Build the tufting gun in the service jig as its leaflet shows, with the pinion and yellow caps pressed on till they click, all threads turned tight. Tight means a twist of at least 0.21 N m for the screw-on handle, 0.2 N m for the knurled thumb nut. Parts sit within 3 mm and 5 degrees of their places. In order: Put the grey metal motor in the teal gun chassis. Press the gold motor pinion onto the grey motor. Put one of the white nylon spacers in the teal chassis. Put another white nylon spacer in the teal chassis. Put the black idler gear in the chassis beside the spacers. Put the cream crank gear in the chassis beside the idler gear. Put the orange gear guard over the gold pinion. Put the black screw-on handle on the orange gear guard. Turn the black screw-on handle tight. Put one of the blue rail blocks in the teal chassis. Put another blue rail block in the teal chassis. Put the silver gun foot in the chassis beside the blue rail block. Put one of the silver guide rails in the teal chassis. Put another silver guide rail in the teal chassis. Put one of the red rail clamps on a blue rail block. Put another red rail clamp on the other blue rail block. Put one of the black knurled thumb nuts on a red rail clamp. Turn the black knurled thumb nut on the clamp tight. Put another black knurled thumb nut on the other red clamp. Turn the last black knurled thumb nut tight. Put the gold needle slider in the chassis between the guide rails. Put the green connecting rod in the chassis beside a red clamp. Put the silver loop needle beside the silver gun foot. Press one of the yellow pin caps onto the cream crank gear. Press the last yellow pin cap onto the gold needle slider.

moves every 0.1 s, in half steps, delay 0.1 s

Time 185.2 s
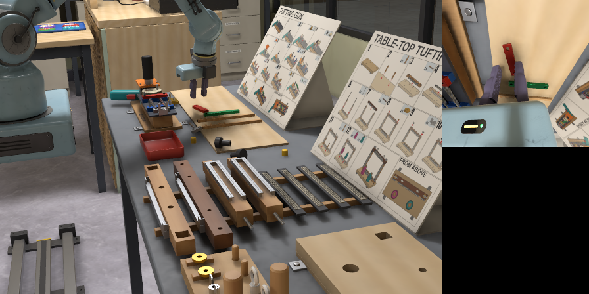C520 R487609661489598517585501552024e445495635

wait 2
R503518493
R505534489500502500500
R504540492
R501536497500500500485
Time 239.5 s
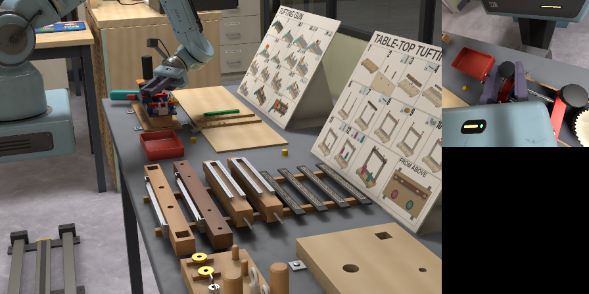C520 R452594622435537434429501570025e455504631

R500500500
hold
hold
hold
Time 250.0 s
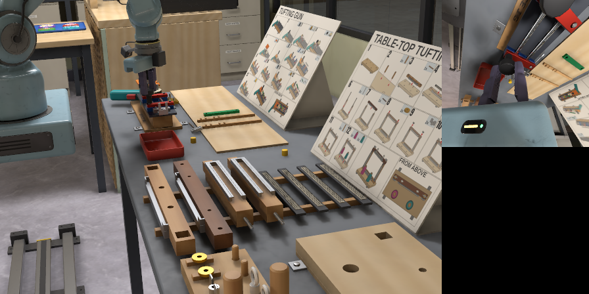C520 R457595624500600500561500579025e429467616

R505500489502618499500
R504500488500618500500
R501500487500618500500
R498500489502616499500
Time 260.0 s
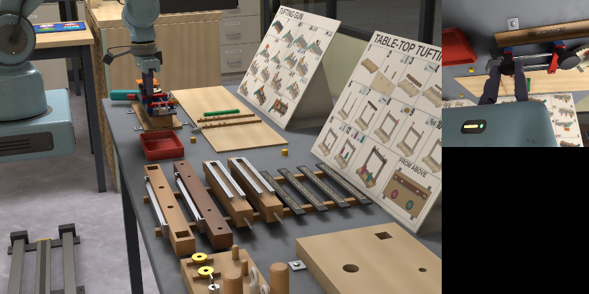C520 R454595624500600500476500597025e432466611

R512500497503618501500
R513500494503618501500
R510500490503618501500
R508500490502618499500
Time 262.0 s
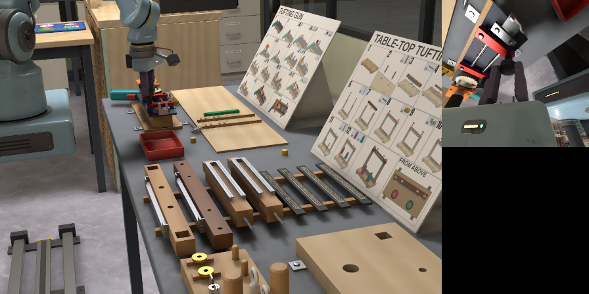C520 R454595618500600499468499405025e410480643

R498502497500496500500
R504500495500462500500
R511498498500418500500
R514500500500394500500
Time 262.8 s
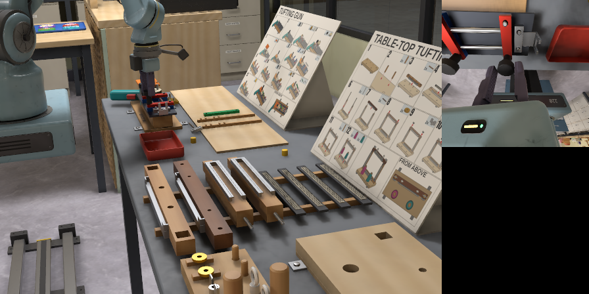C520 R457595618500600499557499418032e418474633

R506500513500390500500
R505500514502390499500
R502500513499390498500
R499500513499390498500
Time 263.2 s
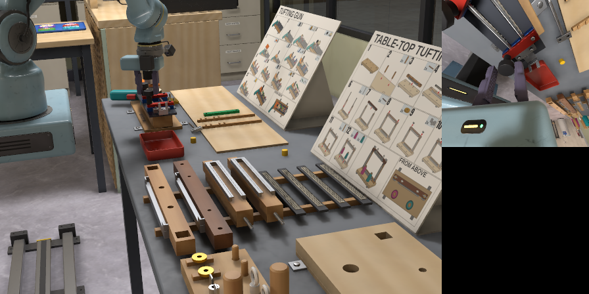C520 R458595621500600500599500487032e424470625

R496500515500392500500
R493498512500392500500
R490500510500392500500
R488500508500392500500
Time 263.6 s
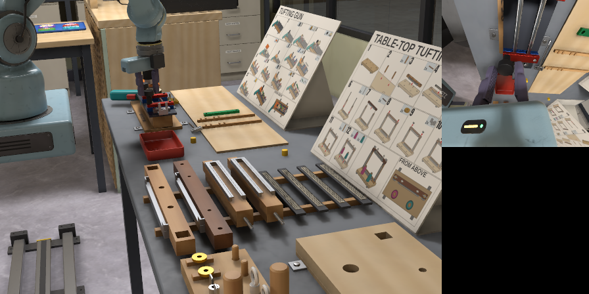C520 R458595624501600501576499566032e428468618

R487500506499392498500
R485500503499390498500
R486500500499390498500
R488500496499394498500
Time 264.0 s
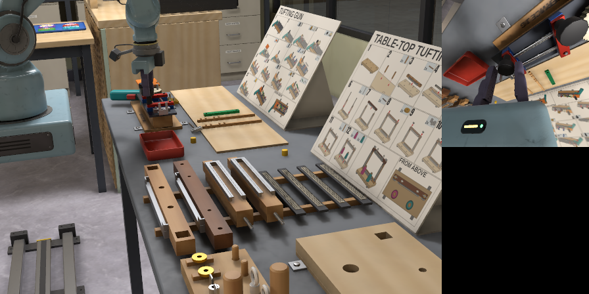C520 R455595625500600501502499600032e431467613

R487500495500394500500
R487500492498390501500
R490500490499392498500
R492500488499392498500
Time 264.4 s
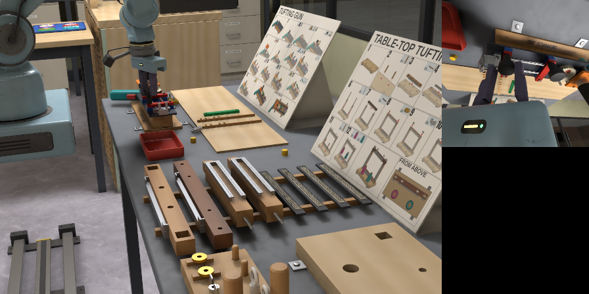C520 R452595624499600501427499569032e434466608

R495500486500392500500
R499500484500390500500
R502500484499394498486
R504500492499428498500
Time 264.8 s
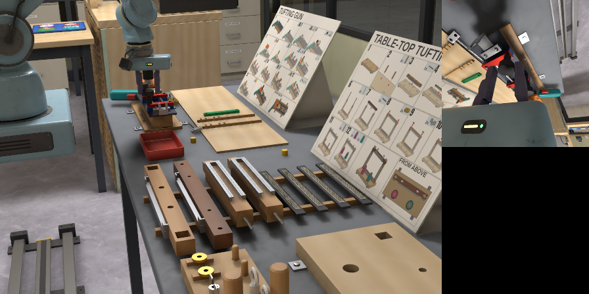C520 R451595621499600500400499493032e437466602

R504500499500472500500
hold
hold
hold
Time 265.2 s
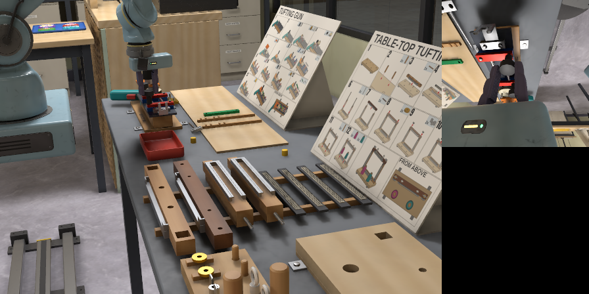C520 R452595620500600500408500461025e439466600

R500500500500502500490
hold
hold
R499500506501546502500
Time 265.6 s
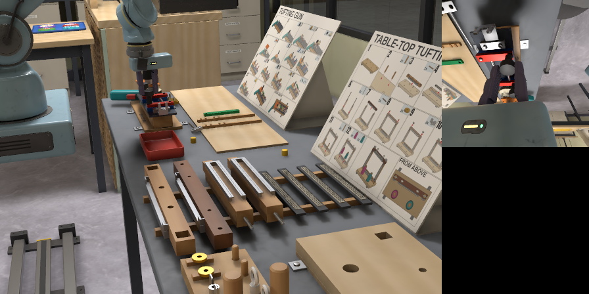C520 R452595620500600500408500462025e439466600

R500500510501592502500
R501500512501608502500
R503500512501610502500
R505500511501610502500
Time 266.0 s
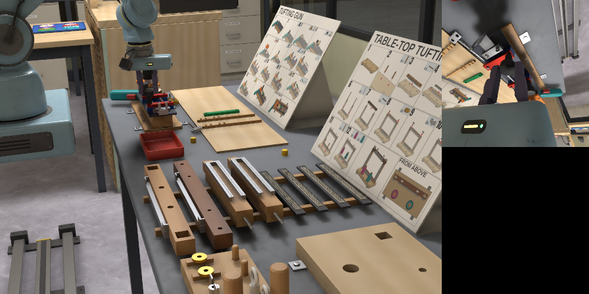C520 R452595622500600500401500515025e437466604

R507500510501608502500
R508500509501610502500
R512500507501610502500
R512500504502608503500
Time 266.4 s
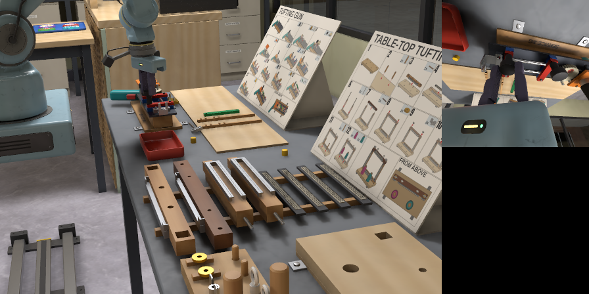C520 R453595624500600500437500578025e433466610

R513500501504608502500
R512502499503610501500
R512502497503610501500
R511502495503608501500
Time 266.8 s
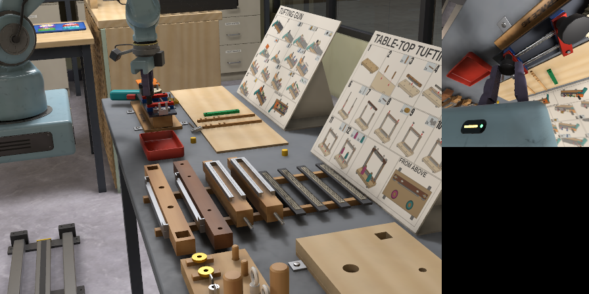C520 R455595624500600500515500599025e431467614

R510502493502608499500
R508502490500608500500
R505502489502610499500
R504502488502610499500
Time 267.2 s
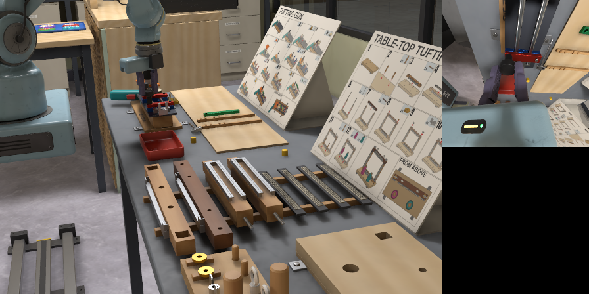C520 R458595623500600500588500547025e427468620

R501502487500606500500
R497502488500608500500
R495502489500610500500
R493502490501610502500
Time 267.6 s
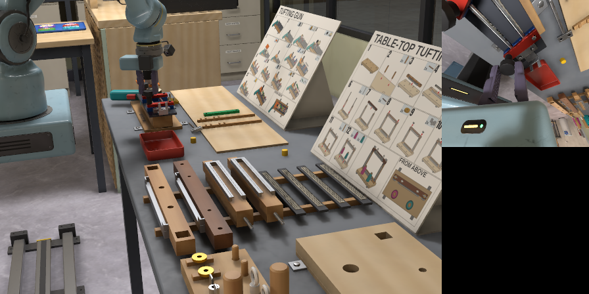C520 R458595620501600499594499466025e422471627

R492502491501608502500
R488502493500610500500
R488502496500610500500
R487502499500608500500
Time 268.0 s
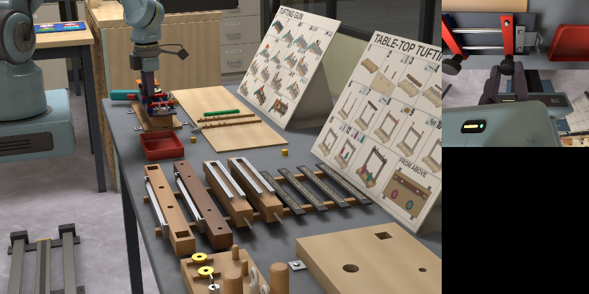C520 R456595618500600499537499407025e416475636

R488502501500602500500
R491502501500566500500
hold
R496504501501506502500
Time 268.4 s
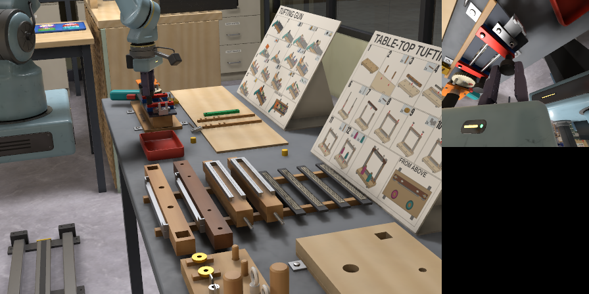C520 R454595618500600499472499404025e410480643

hold
hold
R500500500500500500500
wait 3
R500500500500500500510
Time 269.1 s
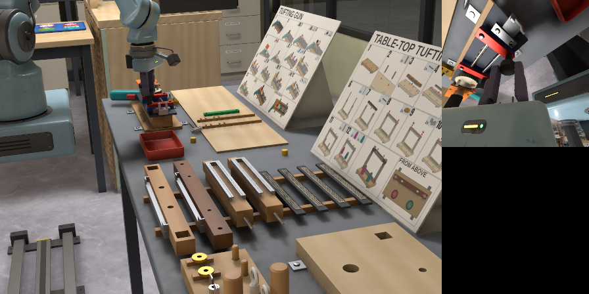C520 R454595618500600499469499405025e410480643

R500500500500500500507
hold
hold
hold
R498486501
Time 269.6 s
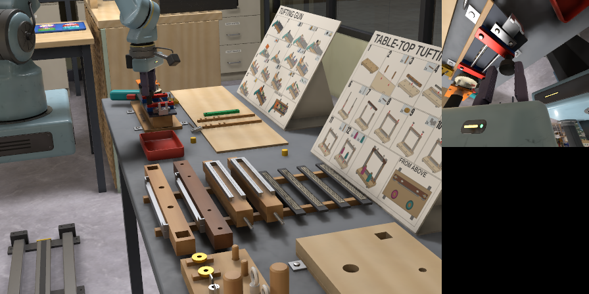C520 R454595618500600499469499405032e410480643

R497468499500498500516
R498464504500480500500
R501474512501458497500
R504486519500440493500
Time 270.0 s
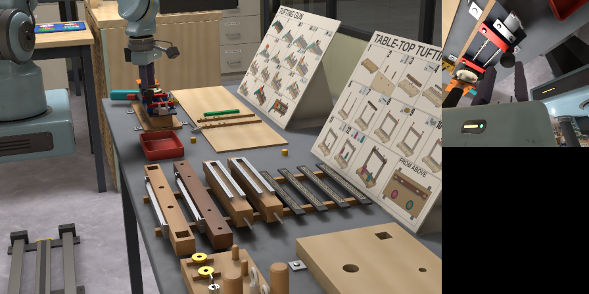C520 R454590618500600499475499403038e407476640

R504494524500428493500
R505498525502422492500
R505500525502422492500
R504498527503422493500
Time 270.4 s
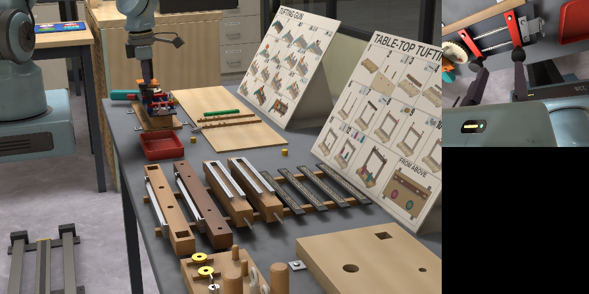C520 R455588623505600502526500404048e407470634

R505500528505424494500
R505500525507424495500
R504498527507422495500
R502498528508422497500
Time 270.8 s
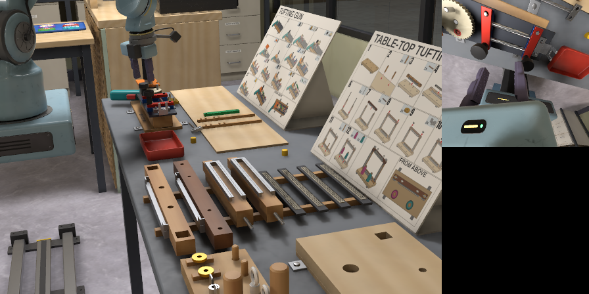C520 R455588629507599509575500434048e412466626

R501500526508422497500
R501500526509422499500
R501498526507422500500
R501498526507422500500
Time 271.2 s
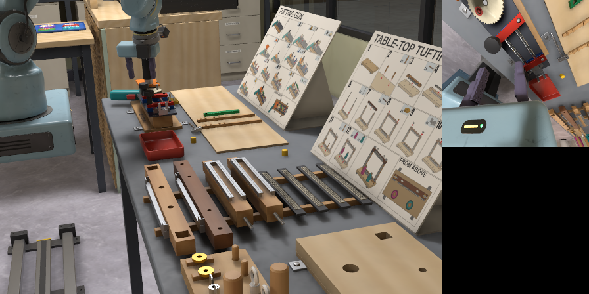C520 R456588635501598517599501489048e420465619

R501500526508420502500
R500500524507422503500
R500500524505422504500
R499500523505422507500
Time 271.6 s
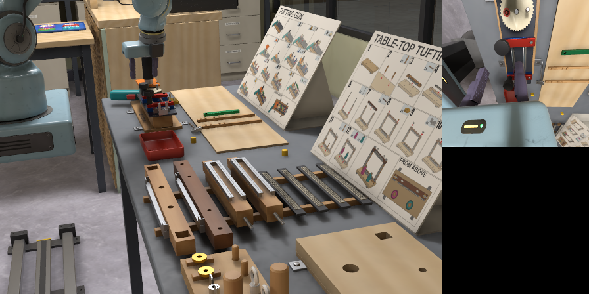C520 R456588640488597520589501546048e426466617

R500500522505424507500
R500500524505422507500
R500502524503422508500
R501500530500422507500
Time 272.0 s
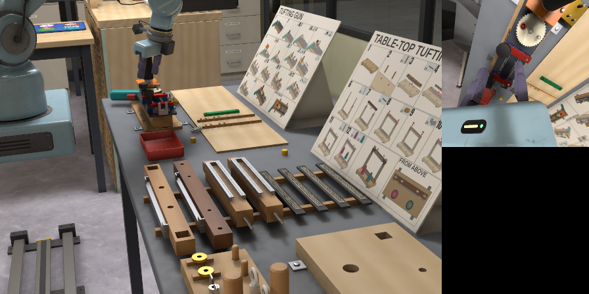C520 R456588646474596512547502588048e431470618

R503500539500422507500
R507500563500428507500
R512502589499434506500
R512504610498456504500
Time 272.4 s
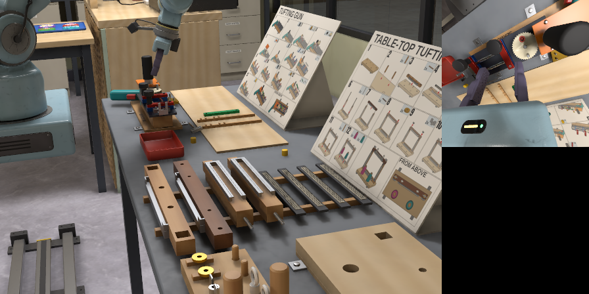C520 R457588655466594494491503600048e435476625

R514510621498480501500
R514536606
R510568585
R506578552
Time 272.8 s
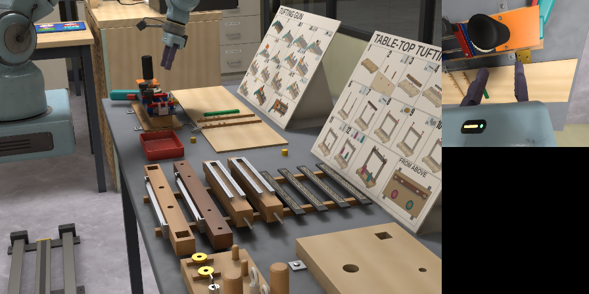C520 R460591679467593485469504595048e437491639

R502570521
R501550504
R502530499
R502514499
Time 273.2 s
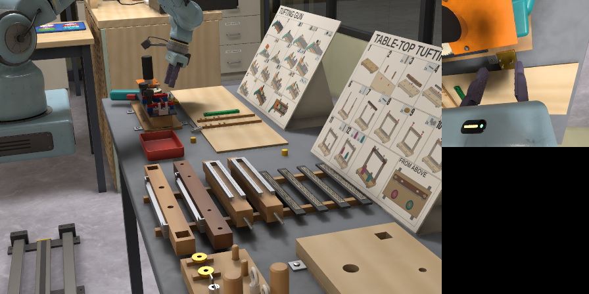C520 R460605686466593486469504595048e440503646

hold
hold
hold
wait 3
R502518499506500498500
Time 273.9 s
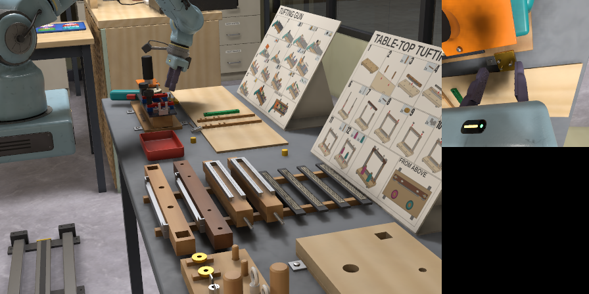C520 R460607686467593486470503595048e440504646

R502536499511500498500
R502544499
R500540500502500499484
R499524498
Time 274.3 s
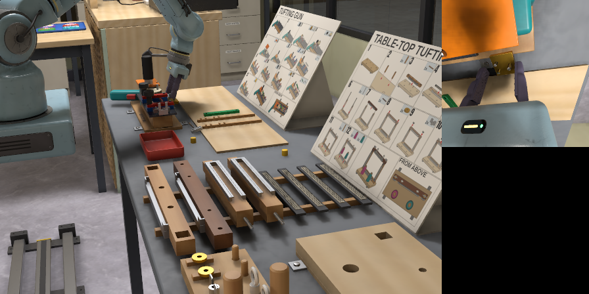C520 R461614686468594490470499595048e442507646

R499508496
hold
R501502497
hold
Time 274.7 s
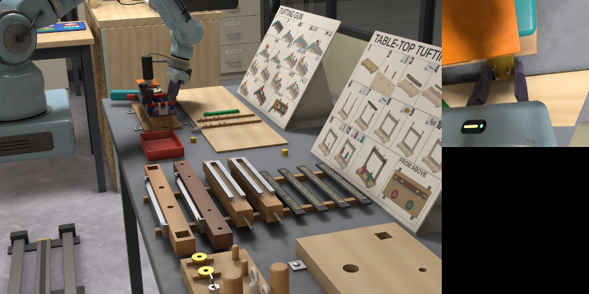C520 R461617685468594491470499595039e443509646

R502502499500500500490
hold
hold
hold
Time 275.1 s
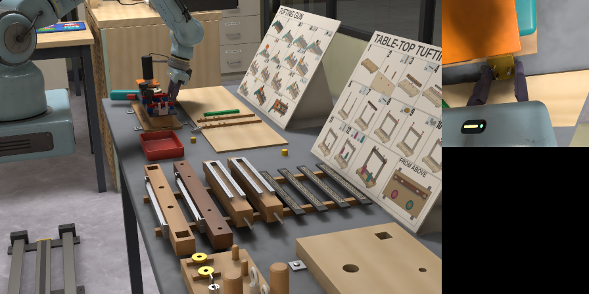C520 R461617685468594491470499595039e443509646

hold
R500478500
R500448500
R499410498
R501386497
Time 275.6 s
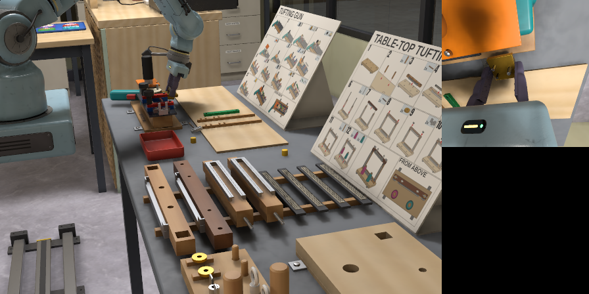C520 R461609685468594491470499595039e442505645

R500376490500500500500
R498380475501500497500
R494408441501502494500e463416450
R491440409501502494500
